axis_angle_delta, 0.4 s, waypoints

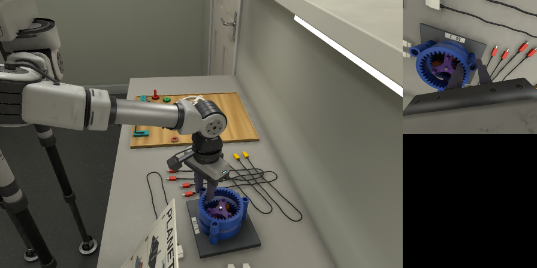R 668 -289 79, 0 0 -100, -60 80 0, 30. Base. Camera 587 -802 641, 11 80 -59, 99 -12 2

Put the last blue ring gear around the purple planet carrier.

position: 0.0 0.0 -0.9; rotation: -0.62 -0.78 -0.01 0.1; gripper: 0.0
base: 0.0 0.0 0.0
